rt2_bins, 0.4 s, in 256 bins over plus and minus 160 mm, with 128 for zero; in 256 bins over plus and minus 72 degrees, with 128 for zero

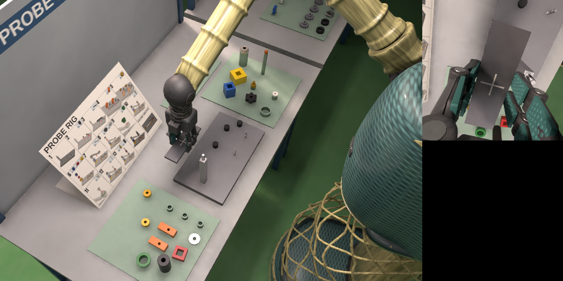R 691 80 235, 1 1 -100, -98 19 0, 45. Base. Camera 401 727 1281, 16 -53 -83, -95 -31 1

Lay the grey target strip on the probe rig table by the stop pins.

0 91 65 131 128 129 128 184 128 128 128
